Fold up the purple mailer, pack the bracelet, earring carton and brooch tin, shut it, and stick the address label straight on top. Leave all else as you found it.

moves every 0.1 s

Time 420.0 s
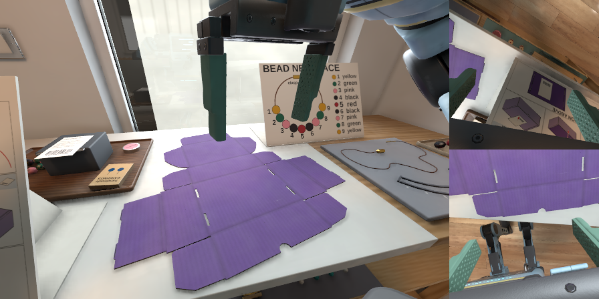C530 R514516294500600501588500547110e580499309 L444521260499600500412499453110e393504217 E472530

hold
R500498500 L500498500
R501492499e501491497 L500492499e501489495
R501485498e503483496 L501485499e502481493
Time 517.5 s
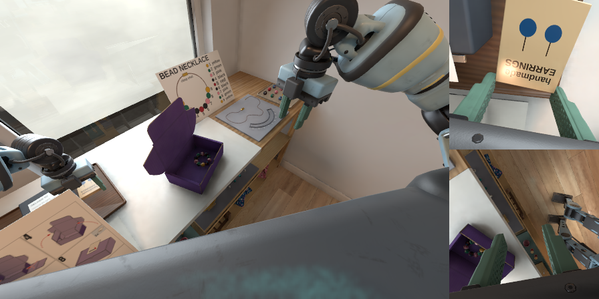C549 R546568336500600500554500416043e613542310 L388630314507599492575500566065e367545249 E487549

L506517493
L508522491
L508520491
L506519493
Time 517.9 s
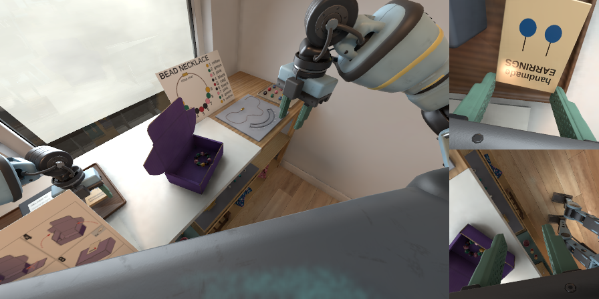C549 R546568336501600500554500416043e613542310 L391639310507599492575500566065e367548249 E487549

L504517495
L502514498
L501511499500500500517
L500506500
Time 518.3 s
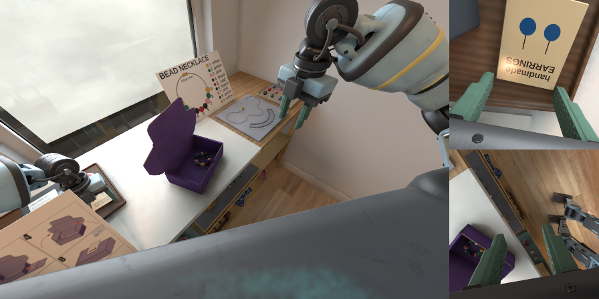C549 R546568336500600500554500416043e613542310 L392644309507599492575500566078e368551250 E487549

hold
hold
L499501500
L496501505
L492501509
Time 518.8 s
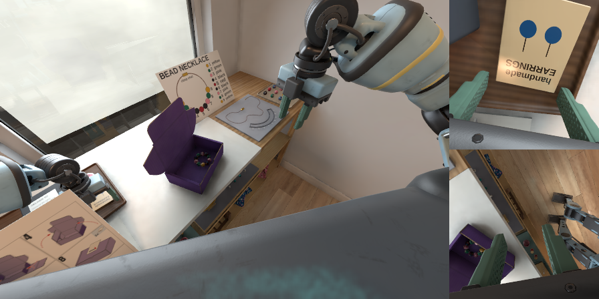C549 R546568336500600500554500416043e613542310 L391645310507599492575500566082e368551251 E487549

L490500511
L491501511
L494500508
hold
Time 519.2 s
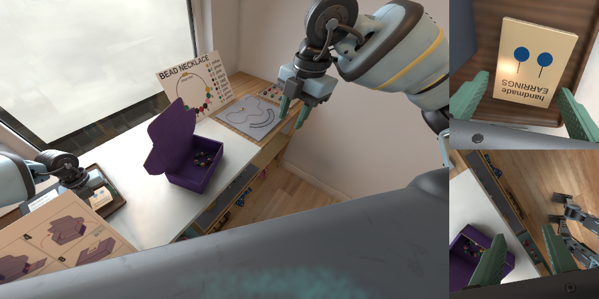C549 R546568336501600500554500416043e613542310 L388645314507599492575500566082e369552253 E487549

hold
hold
L500503500
L500505501500500500460
L500504501500500500460
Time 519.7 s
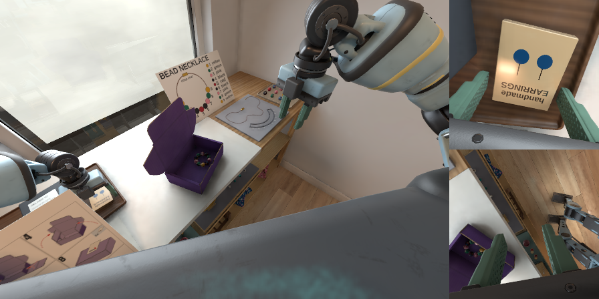C549 R546568336500600500554500416043e613542310 L388646314507599492575500566081e370553254 E487549

L500501500500500500460
L500501499500500500460
L500498499500500500490
L500485499500499500490
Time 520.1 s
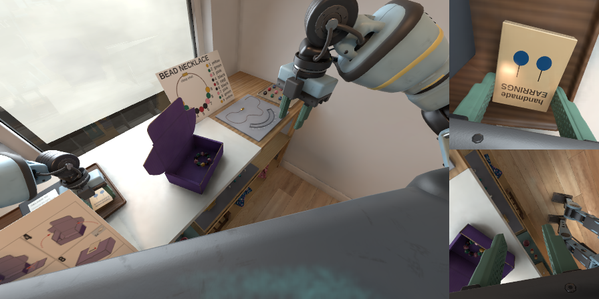C549 R546568336500600500554500416043e613542310 L388646314507599492575500566065e369553253 E487549

L500470500500499500490e495483493
L501462500
L501464499
L500478499
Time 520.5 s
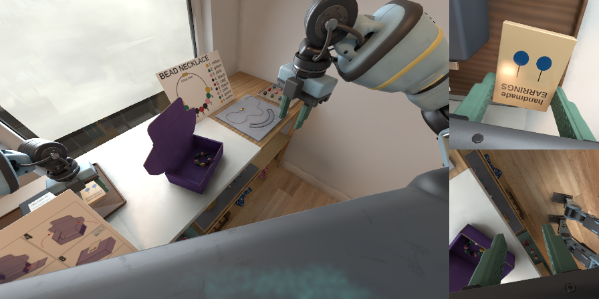C549 R546568336500600500554500416043e612542310 L388632314507599492574500567065e367546250 E487549

L500491500
hold
hold
L502477501500502500500
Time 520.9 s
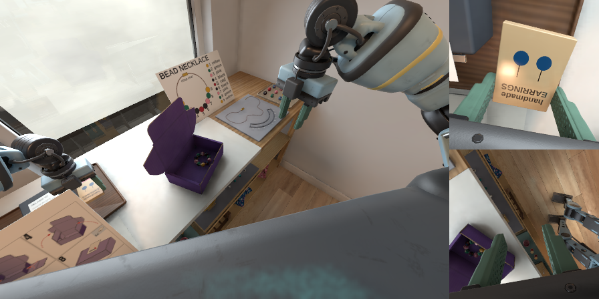C549 R546568336501600500554500416043e613542310 L388630314507599492574500567065e367545249 E487549

L504454502500504501500
L513445505500510501500
L524450508499517500500e506478510
L534453511499523501500
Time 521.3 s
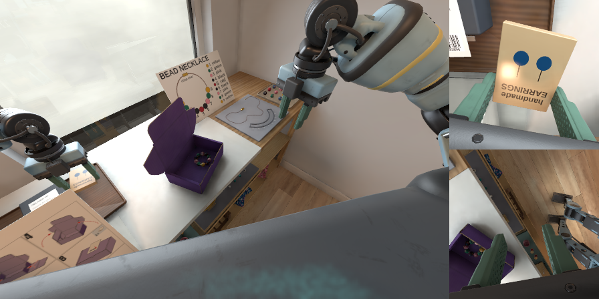C549 R546568336501600500554500416043e613542310 L394609316505599491584500555065e367537250 E487549

L542454511500526501500
L551462506500526501500
L558471501499524500500
L563482495499521500500e522485528
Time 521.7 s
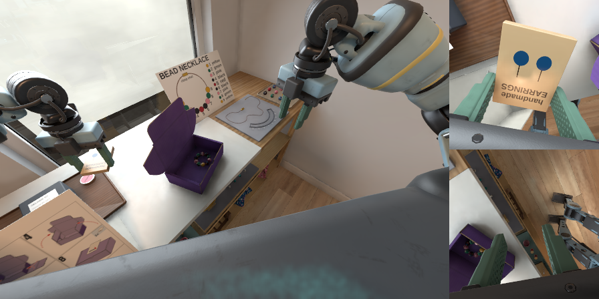C549 R546568336501600500554500416043e613542310 L415593318500600490598502520065e374529259 E487549

L564490492500518500500e525485528
L565494490500516501500e527490529
L565496490500515500500e532493531
L565504493499515500500
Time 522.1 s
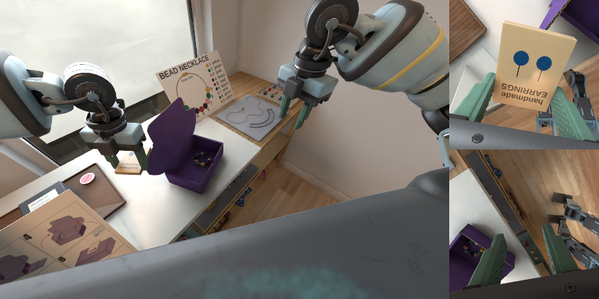C549 R546568336501600500554500416043e613542310 L443589314496599491600504495065e386524272 E487549

L562510501500515500500
L553523516500514500500
L542535530500512500500
L529543540500510500500
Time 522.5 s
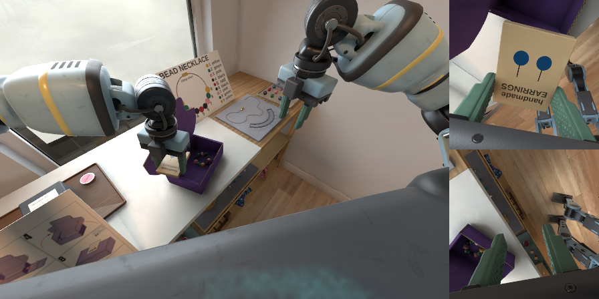C549 R546568336501600500554500416043e612542310 L466598320493599491597505475065e405529287 E487549

L519547543500509499500
L509549539501507499500
L501551531501505500500
L494552520
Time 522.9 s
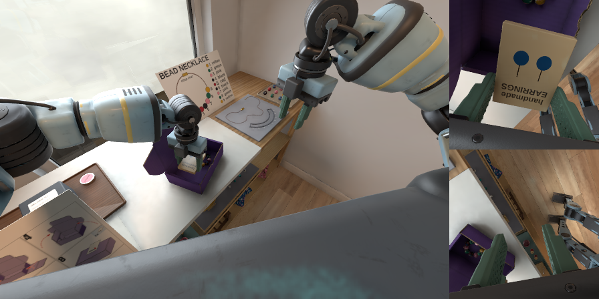C549 R546568336501600500554500416043e612542310 L472619335492599491593504464065e419544294 E487549

L490552509e508527501
L492551503
L496547501
L498536500
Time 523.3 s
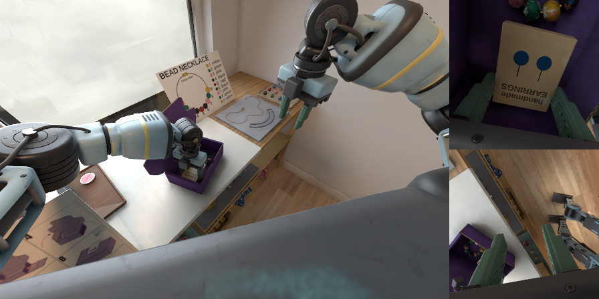C549 R546568336501600500554500416043e613542310 L469641338492599491593504464065e423556294 E487549

L499522500501500500510
L499510501501500500508
hold
hold
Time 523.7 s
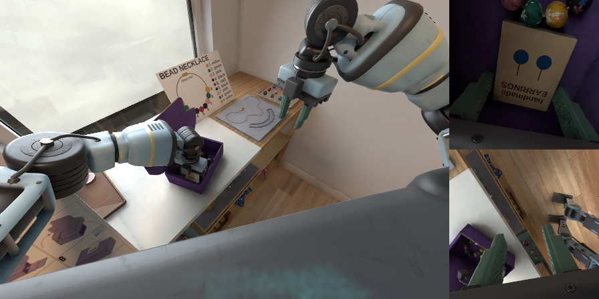C549 R546568336500600500554500416043e613542310 L469646338492599492593505464073e424559294 E487549

hold
hold
L499479500
L500459500
L501449500
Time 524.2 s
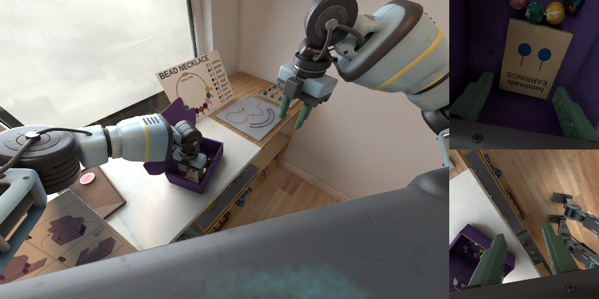C549 R546568336500600500554500416043e613542310 L469641338492599492593505464073e422554294 E487549

L503452497
L506450493
L508449486500500500503
L501451474
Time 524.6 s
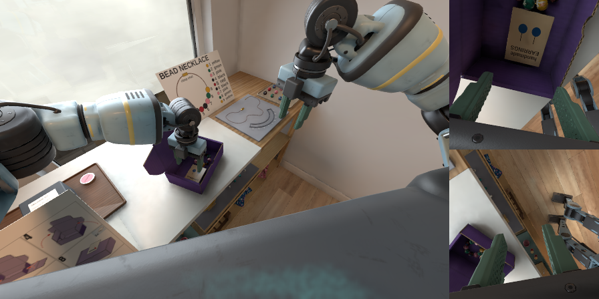C549 R546568336500600500554500416043e612542310 L471616335492599493593505464076e417541293 E487549

L490454464501499500500e470466486
L482455459501499499500e463466481
L476458460501499499500
L465466468501499499500
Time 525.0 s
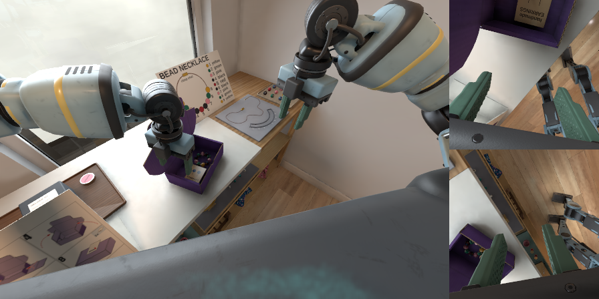C549 R546568336500600500554500416043e613542310 L467599321493600495593505465076e403528285 E487549

L453472479501499499503
L443485492501499498500
L437495503501499498500
L436501509501499499500e465506465
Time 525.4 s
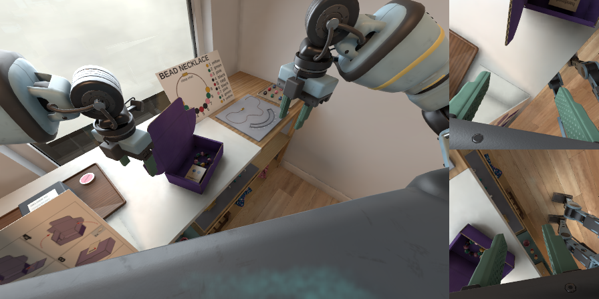C549 R546568336500600500554500416043e613542310 L442589314496600498594503466079e383525270 E487549

L437504511501499499500e471506467
L438506513502499499500
L439509513502499499500
L439513515503498499500
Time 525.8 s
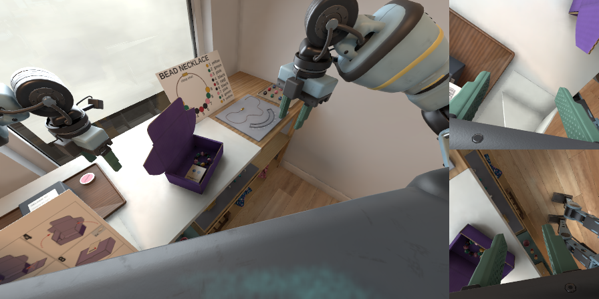C549 R546568336500600500554500416043e613542310 L419591319498600500595502468079e372530257 E487549

L441517517503498499500
L444522518502499499500
L446525519503499498500e496511495
L447527520503499498500
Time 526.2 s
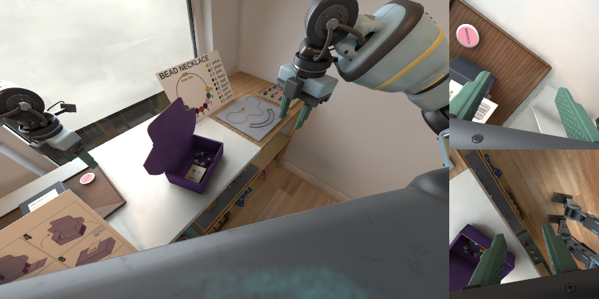C549 R546568336500600500554500416043e613542310 L390601327500600504595501470079e368535252 E487549

L447529521503499499500
L450531521503499499500
L453532521503499499500
L463536517503499499500
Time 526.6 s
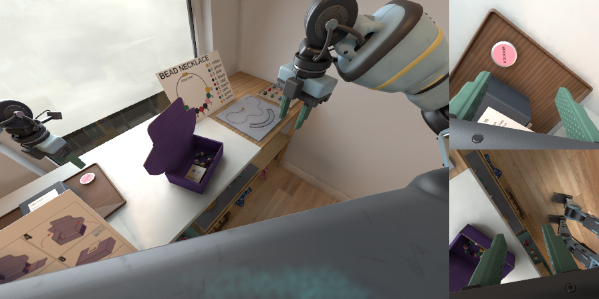C549 R546568336501600500554500416043e613542310 L368614336502600508596500471079e370543256 E487549

L476541511
L489544506
L497542503501500500500
L501526501
